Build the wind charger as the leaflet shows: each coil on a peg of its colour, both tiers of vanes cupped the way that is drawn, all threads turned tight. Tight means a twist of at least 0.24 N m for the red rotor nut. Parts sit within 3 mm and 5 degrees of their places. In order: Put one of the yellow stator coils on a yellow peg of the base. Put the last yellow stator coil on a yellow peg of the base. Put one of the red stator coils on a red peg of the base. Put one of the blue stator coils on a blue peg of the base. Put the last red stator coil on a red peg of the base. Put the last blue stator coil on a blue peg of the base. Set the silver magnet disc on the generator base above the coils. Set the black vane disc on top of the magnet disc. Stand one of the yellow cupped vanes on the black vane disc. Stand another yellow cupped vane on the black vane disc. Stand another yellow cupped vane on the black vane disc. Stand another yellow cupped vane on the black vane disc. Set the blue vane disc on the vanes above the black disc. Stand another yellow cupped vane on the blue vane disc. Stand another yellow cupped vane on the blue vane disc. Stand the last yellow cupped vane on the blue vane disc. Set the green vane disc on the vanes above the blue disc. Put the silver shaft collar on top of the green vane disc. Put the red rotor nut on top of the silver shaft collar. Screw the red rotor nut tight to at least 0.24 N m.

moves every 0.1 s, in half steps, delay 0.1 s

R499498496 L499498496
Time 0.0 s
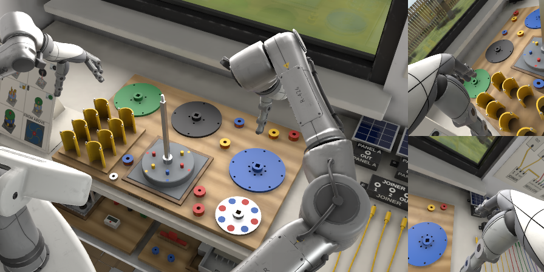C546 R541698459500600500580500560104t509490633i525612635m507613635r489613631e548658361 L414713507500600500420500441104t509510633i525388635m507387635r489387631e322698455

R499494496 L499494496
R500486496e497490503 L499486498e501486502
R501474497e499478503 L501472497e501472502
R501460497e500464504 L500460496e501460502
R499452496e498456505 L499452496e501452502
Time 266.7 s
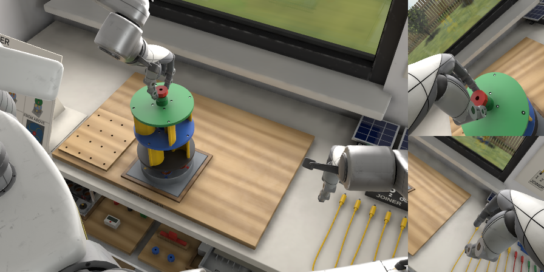C546 R562704412484598506533500594022t514524634i516578636m507546580r489543571e567614308 L472694480499600500437499422016t515473634i517430635m507451567r489453560e385602487

L500498494499582498500t502477493e450508487
L500498494499564496500t502477493
L502498493499540496500t502477493
L500498496499518498500t503477493
Lt502479494i502520493
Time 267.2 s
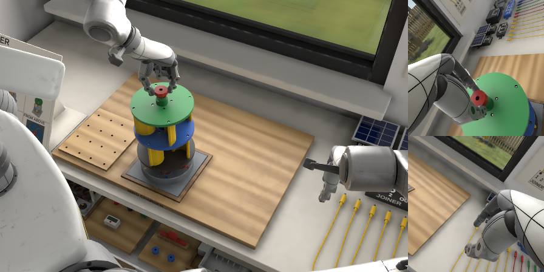C546 R562704412483598506533500594022t514524634i516578636m507546580r489543571e567614308 L473694480500600500403500475016t515473634i517430635m507451567r489453560e371605484

Lt503476493i503523492
Lt502484496i502515495
Lt501492498i502507498
Lt500499500i501500500
L500498494500498500500t500501500
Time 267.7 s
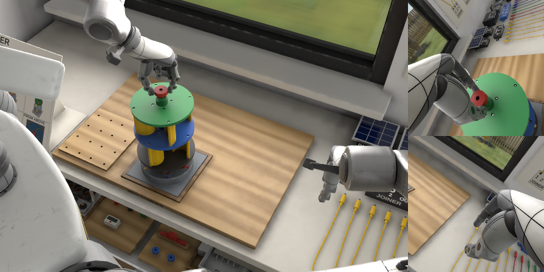C546 R562704412484598506533500594022t514524634i516578636m507546580r489543571e566614308 L473694480500600500403500477017t515474634i517429635m507451567r489453560e371605484

L500498496500494500500i500499500
L500498496500484500500
L498498494500472500500t500501500i500499500
L498498494501450502500t500504500i500496500
L499498498501424502500i500496500e553498516
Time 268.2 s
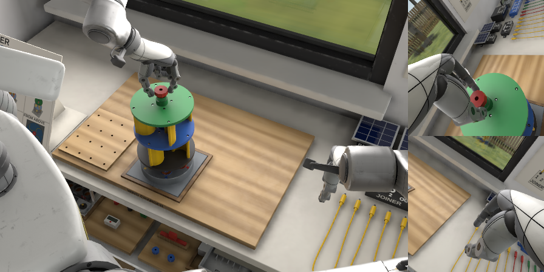C546 R562704411484598506533500594022t514524634i516578636m507546580r489543571e566614308 L472694479500600499407500463020t514476634i517427635m507451567r489453560e372605484

L502498499501404502500t500501500
L502498499502396499500i499497500m500501505r500502504
L501498497503392501500m500501506r500501505e627494520
L499498498503390501500t500499500m500500506r500501506
L499496498503390503500m499500507r500501506e633502508
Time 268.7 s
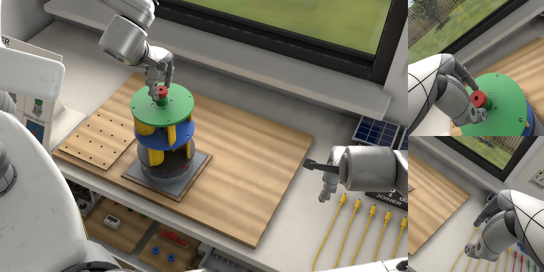C546 R562704411484598506533500594022t514524634i516578636m507546580r489543571e566614308 L473695480501600499468499405024t514477634i516422635m507452572r489454564e390604489

L497498497501390504500m499500506r500501505e623500499
L496498495501390504500m500501505r500502504
L496498495501390504500m500500502e590512494
L496500495499390503500m500500502
L497500497499392503500
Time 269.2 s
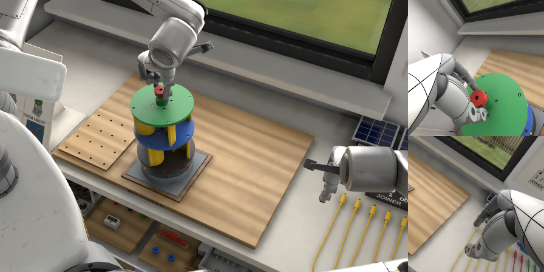C546 R562704411483598506533500594022t514524634i516578636m507546580r489543571e566614308 L472694480501600501560500420024t514477634i516422635m507453579r489457571e417605489

L497500497498390501500
L497500497498390501500
L497500497498392501500e507528506
L497500497498392501500
L499498496500392500500
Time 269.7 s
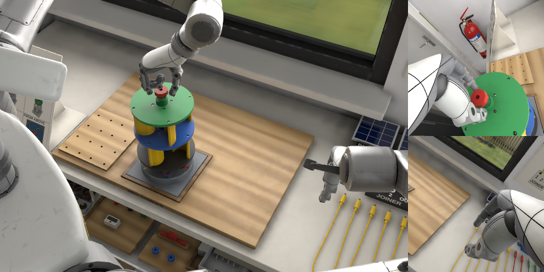C546 R562704411483598506533500594022t514524634i516578636m507546580r489543571e566614308 L472694479500600500600500503024t514477634i516422635m507453580r489457571e423612490

L499498496499392498500
L497498499499392498500e453518511
L497500499499390498500
L499498498499390498500
L499498496499390498500
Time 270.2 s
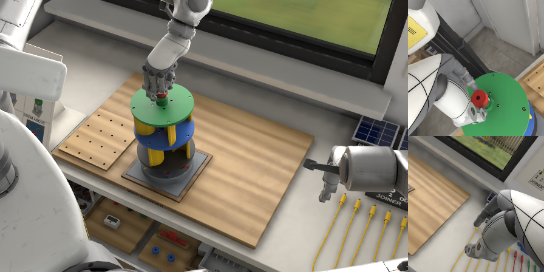C546 R562704411483598506533500594022t514524634i516578636m507546580r489543571e566614308 L472694479499600501554500584024t514477634i516422635m507453580r489457571e412616493

L499498498499390496500
L499498498499392496500
L499498498499402496500
L499498498499422498500
L499498496499450498500
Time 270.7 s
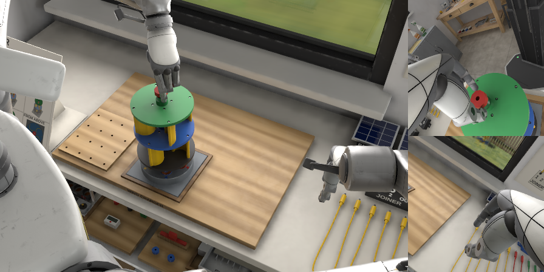C546 R562704411484598506533500594022t514524634i516578636m507546580r489543571e566614308 L472694479499600500467500594024t514477634i516422635m507453580r489457571e390617492

L500498496501476497500
L501498497501494497500
hold
hold
hold
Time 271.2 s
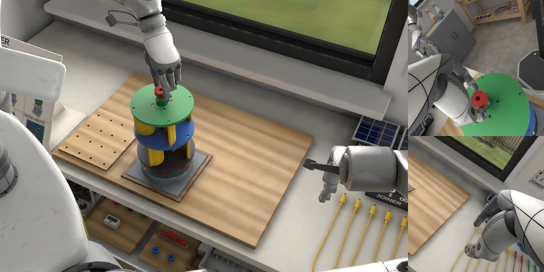C546 R562704411483598506533500594022t514524634i516578636m507546580r489543571e566614308 L473694479500600500453500588024t514477634i516422635m507453580r489457571e384616491

L497498497500496500500t500499500i500501500
L497498497500494500500t501496500i500505500
hold
L499498496502498499500t501496500i500505500
L499498496502500499500t500501500i500505500
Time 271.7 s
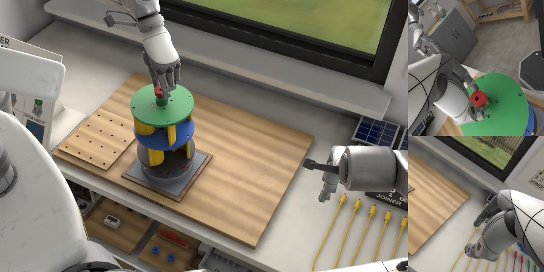C546 R562704411484598506533500594022t514524634i516578636m507546580r489543571e566614308 L472694479500600500450500587019t515474634i517425636m507453580r489457571e383616491

L500498496500504500500i500505500
L500498496500510500500i500505500
L499498498500518500500t500499500i500502499
L499498498500536500500t501489498i501509497m500500498r500500499
L499498498500556500500t502480496i503518494m500500496r500500497
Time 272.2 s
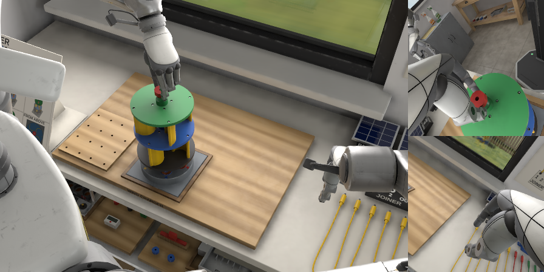C546 R562704411484598506533500594022t514524634i516578636m507546580r489543571e566614308 L472694479500600500459500591018t514475634i516429636m507453580r489457571e385616491

L499498496500582500500t502476493i504524491e581508512
L499498496502602499500t502477494m500500497r500500497
L499498496503612501500t502477493m500500497r500500497
L499498496501614502500t502477493m500500497r500500497
L499498498501614502500t502477493m500500497r500499497e594494495
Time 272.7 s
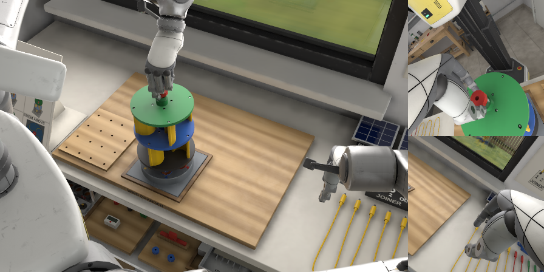C546 R562704412484598506533500594022t514524634i516578636m507546580r489543571e566614308 L472695479501600500537500593015t515472634i517431635m507453575r489457566e402618494

L499498498503614501500t502477493i503523492m500500497r500499497
L499498498503616501500t502477493m500500497r500499497
L499498498503616501500t502477493m500500497r500499497
L499498498503614501500t502477493m500500497
L499498498503614501500t502478493m500499497r500499498e532474488
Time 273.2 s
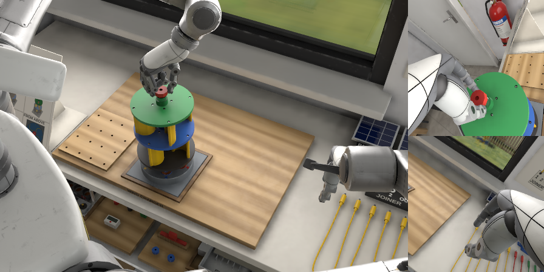C546 R562704411483598506533500594022t514524634i516578636m507546580r489543571e566614308 L472695480501600499598499519014t515472634i517430635m507453570r489455562e419616492

L499498498503614501500t502477493r500498499
L501498497503614501500t502478493
L501498497502616499500t502478493i504524491
L499498498500616500500t502478494i504524492e465472498
L499498498500614500500t501478494
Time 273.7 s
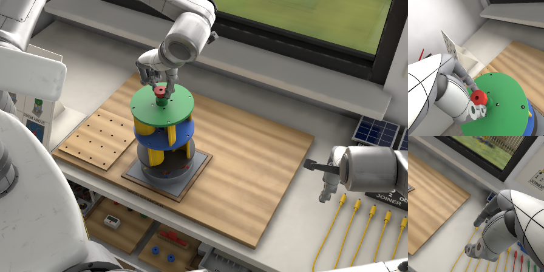C546 R562704411483598506533500594022t514524634i516578636m507546580r489543571e566614308 L472695480500600499569500427015t515471634i516430635m507452568r489453560e420609490

L500498496500614500500t501478493i504524491
L500498496501614497500t502478493e412482499
L500498496499616498500t502478493
L500498496499616498500t502478493
L500498496499614498500t501478494e377502486
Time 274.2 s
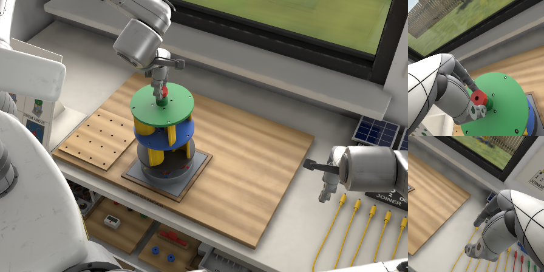C546 R562704411483598506533500594022t514524634i516578636m507546580r489543571e566614308 L472695480499600500475499403015t515472634i516430635m507452568r489453560e400604490

L498498494499612498500t501477493
L497498493497608499500t501477493
L498498494499588496500t501477493i504523492
L499498496499564496500t501478494
L499498496499536496500t501478493i504524491
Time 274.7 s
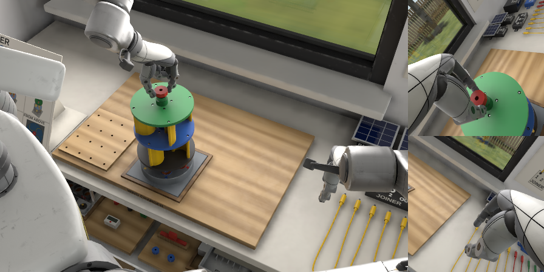C546 R562704412483598506533500594022t514524634i516578636m507546580r489543571e566614308 L473695480499600501409499458015t515472634i517430635m507452568r489453560e374606485

Lt501478493
Lt501478493
Lt501478493
Lt501482495i503519494
Lt500493498i501508498
L499498496500498500500t500501500i500499500
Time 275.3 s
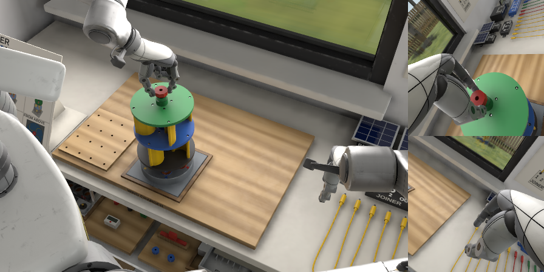C546 R562704411483598506533500594022t514524634i516578636m507546580r489543571e566614308 L473695480500600500405500467015t515472634i517430635m507452568r489453560e371607485

L499498496500496500500
L499498496500492500500t500501500
L499498496500482500500i500499500
L499498498500466500500t499502500i500498500
L499498498501438502500t499504500i500494500m500501503r500501503e552486513
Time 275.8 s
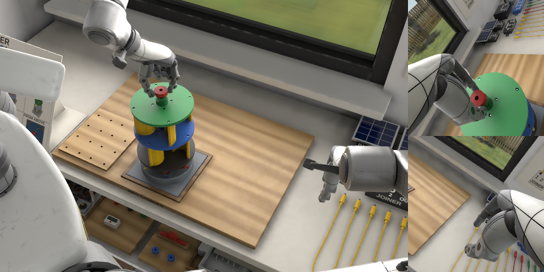C546 R562704411484598506533500594022t514524634i516578636m507546580r489543571e566614308 L472695479500600500408500461018t515474634i516428635m507452568r489453560e372606485

L499498498501412502500i500494500m500501506r500501505
L502496499502396499500t500501500m500500506r500501506
L502496499502392499500i500499500m500500507r500501506e623492520
L500496500503392501500m500500506r500501505
L499496498503392503500m500501505r500502504
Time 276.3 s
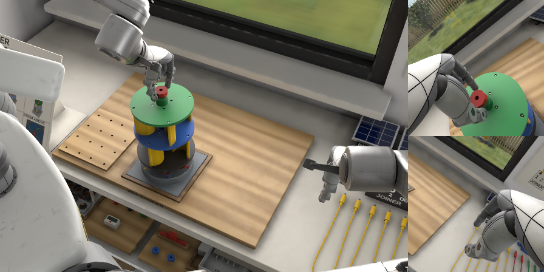C546 R562704411484598506533500594022t514524634i516578636m507546580r489543571e566614308 L472695480501600499459499409024t514477634i516421635m507452575r489454567e390604489

L499498496501392504500m500500502e619508504
L498498494501394502500m500500502
L496498495501394502500r500500501
L497500497499392503500
L497500497499392503500e553526499
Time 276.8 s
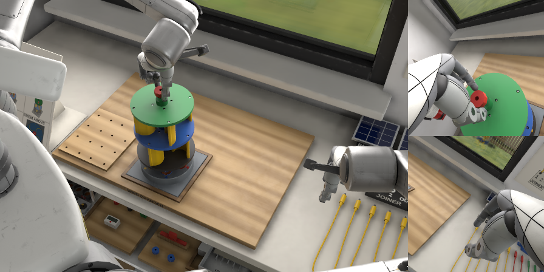C546 R562704411483598506533500594022t514524634i516578636m507546580r489543571e566614308 L472694480501600500550499413023t514477634i516421635m507453580r489456571e415606490

L497500497499392503500
L499498496500394500500
L499498496500394500500
L497498497500394500500
L497500499498394501500e484524508
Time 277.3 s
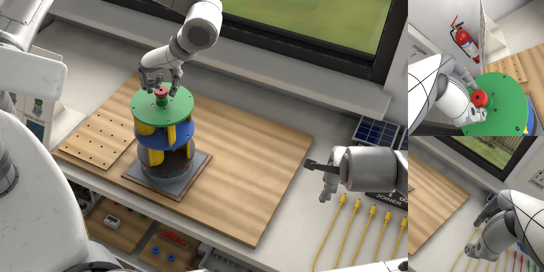C546 R562704411483598506533500594022t514524634i516578636m507546580r489543571e566614308 L472694479500600501600500490023t514477634i516421635m507453580r489456571e422613491

L497500499497394499500
L499498498499394498500
L499498496499392498500
L499498496499394498500
L497498499499394498500e427504504
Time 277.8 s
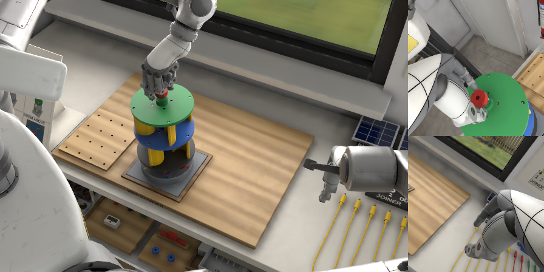C546 R562704411483598506533500594022t514524634i516578636m507546580r489543571e566614308 L472694479499600500566500575023t514477634i516421635m507453580r489456571e413618493

L499498498499396498500
L499498498501412497500
L499498498501436497500
L499498496499466498500
L500498496499488496500
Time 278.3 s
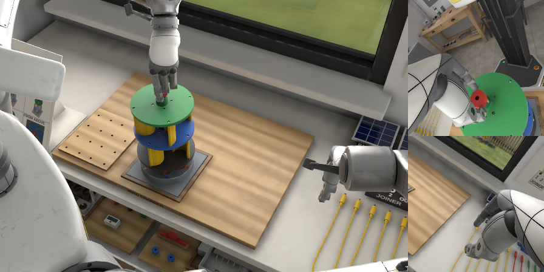C546 R562704411484598506533500594022t514524634i516578636m507546580r489543571e566614308 L472695479499600500492499600023t514477634i516421635m507453580r489456571e395618493

hold
hold
L499498496500500500500
L497498497
Lt500498500i500503500
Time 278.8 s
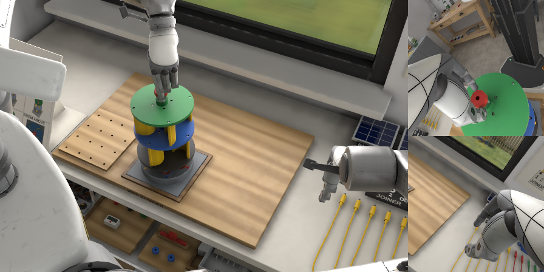C546 R562704411483598506533500594022t514524634i516578636m507546580r489543571e566614308 L472695479500600499487501599023t514477634i516421635m507453580r489456571e393618493

L499498496502500499500t501496501i500505500
hold
L499498496t500500501i500505500
Lt500501500i500505500
L499498496500502500500i500505500
L499498498500506500500t501494499i500503499
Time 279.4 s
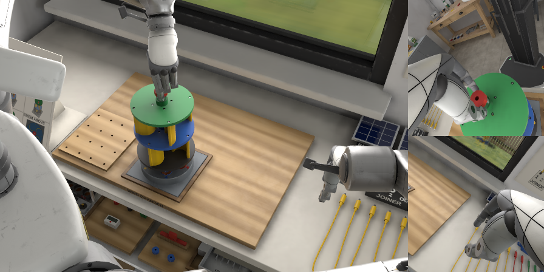C546 R562704411483598506533500594022t514524634i516578636m507546580r489543571e566614308 L472695479500600500486500599019t514475635i517427636m507453580r489456571e392618493

L499498498500512500500t502484497i502512497m500500498r500500498
L499498498503526501500t502477494i503519493m500500496r500500497
L499498496503544501500t502477494i503521493r500500497
L499498496500566500500t501485496i502515495m500500497r500500497e568504504
L499498496500590500500t500489497i501510497m500500497r500500497
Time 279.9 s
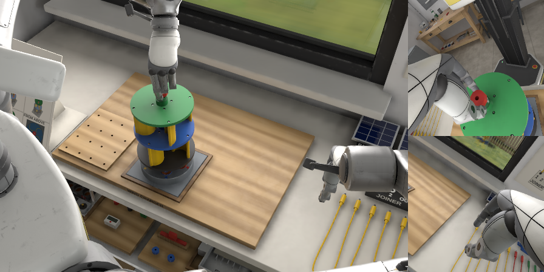C546 R562704411484598506533500594022t514524634i516578636m507546580r489543571e566614308 L472695479500600501505499600015t515472634i517429635m507453577r489456569e397619493

L499498496500608500500t501486497i502512497m500500497r500500497
L499498498503614501500t501483496i502515496m500500497r500499497e587494493
L499498498503614501500t501481495i502517495m500500497r500499497
L497498497503614501500t501479494i503520493m500500497r500499497
L497498497501614502500t502477493i504523492m500500497r500499497
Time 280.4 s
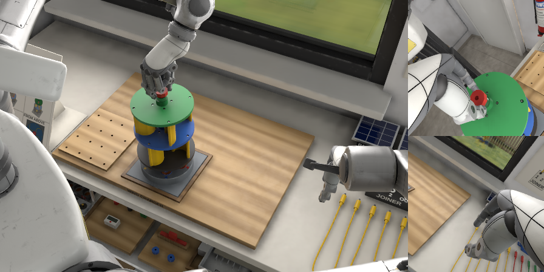C546 R562704411483598506533500594022t514524634i516578636m507546580r489543571e566614308 L472695480502600500581499558015t515472634i516429635m507453573r489455564e415617493

L499498498501614502500t502476493i504523492m500500497e543478488
L499498498503614501500t502475492m500499497r500499498
L499498498503614501500t502476493
L499498498502614499500t502476492r500499499e493472494
L499498498502616499500t502476493
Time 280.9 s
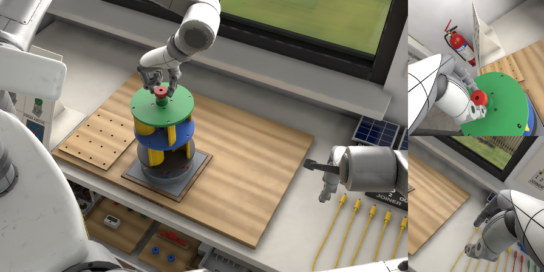C546 R562704411483598506533500594022t514524634i516578636m507546580r489543571e566614308 L472695480501600499593499463015t515472634i517429635m507452568r489454561e421612491

L499498498502616499500t502476493
L499498498500614500500t502476493
L499498498500614500500t502476493e425478498
L499498498500614500500t502476493
L499498496501614497500t501476493
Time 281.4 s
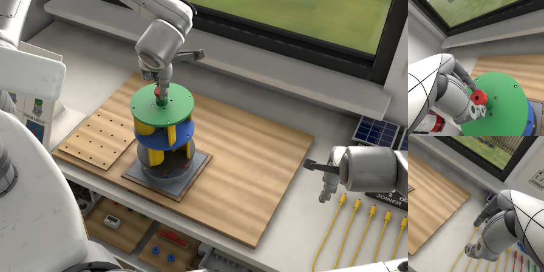C546 R562704411483598506533500594022t514524634i516578636m507546580r489543571e566614308 L472695480500600499518499402015t515472634i516429635m507452568r489453560e409605490

L499498496499614498500t501476493
L499498496499614498500t501476493e380502483
L499498496499612498500t501476493
L499498496499600498500t501476493
L499498496497578497500t501476493
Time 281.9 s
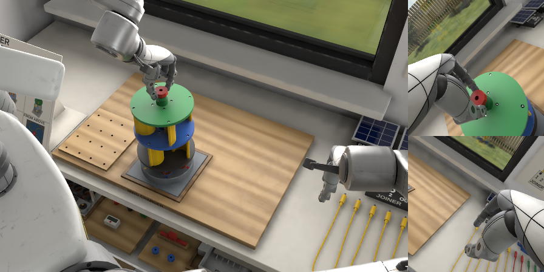C546 R562704411483598506533500594022t514524634i516578636m507546580r489543571e566614308 L472695480498600500427499432015t515472634i516429635m507452568r489453560e380605487

L499498498497552497500t501476493
L499498498499526496500t501476493
Lt501476493
Lt501476492
Lt500481495i503518495
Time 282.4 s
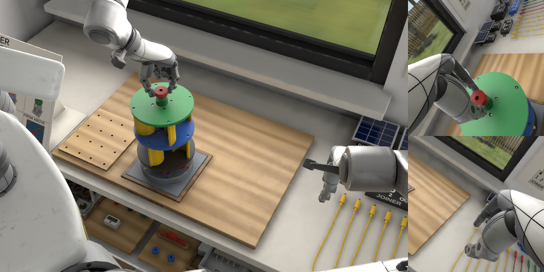C546 R562704411483598506533500594022t514524634i516578636m507546580r489543571e566614308 L472695480499600501406499467015t515472634i516429635m507452568r489453560e372607485

Lt499489497i502511497
Lt499490498i501510498
L501498497t499490497
Lt499489497
Lt499488497
L499498498t499488497
Lt499488497
Lt499490498i501508498
Lt500496499i501503499
L499498498500498500500t500501500i500499500
L499498498500496500500
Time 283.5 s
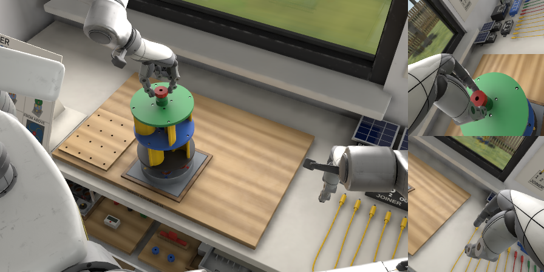C546 R562704411483598506533500594022t514524634i516578636m507546580r489543571e566614308 L473695480500600500406500466018t515474634i517429635m507452568r489453560e372607485

L499498498500492500500i500499500
L499498498500482500500t500501500i500499500
L499498496500468500500t500502500i500498500
L499500496501442502500t500504500i500496500
L499498498501414502500t500502500i500495500m500501504r500501503e577486518
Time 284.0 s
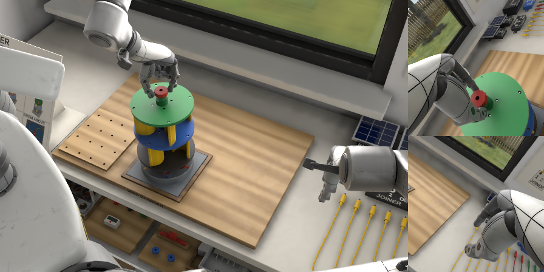C546 R562704411484598506533500594022t514524634i516578636m507546580r489543571e566614308 L472695480500600499413499450021t514476634i517427635m507452568r489453560e373606485

L500496500502396499500m500501507r500503506
L502496499504390500500t500499500m500501509r500503507
L499498498503388501500r500502507e636494515
L499498498503386501500t500499500m499500505r500500505
L497498497501386504500m499500503
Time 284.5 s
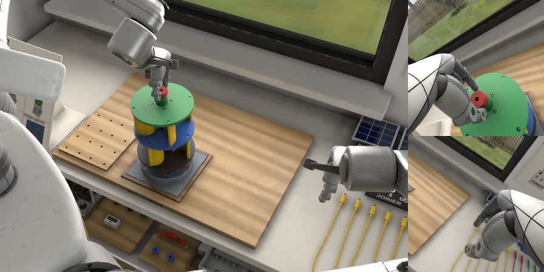C546 R562704411484598506533500594022t514524634i516578636m507546580r489543571e566614308 L472695480501600499487499401024t514477634i517422635m507453577r489457568e396604490

L496498495501386504500r500500502
L497498497501388502500
L497500497499388503500m500500501e568528498
L496500495499388503500e554522497
L498498494499388503500e543510495
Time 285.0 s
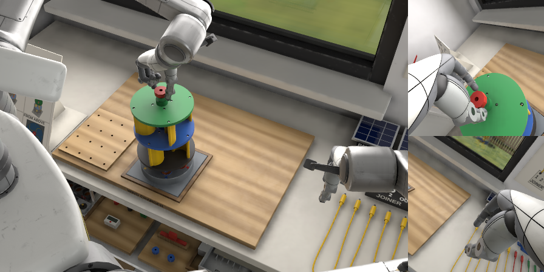C546 R562704411483598506533500594022t514524634i516578636m507546580r489543571e566614308 L472695480501600500576499435023t514477634i517422635m506453580r489457571e418609490

L499498496500388500500
L499498498500388500500
L497500497498386501500e491530510
L497500497497386499500
L497500499499388498500
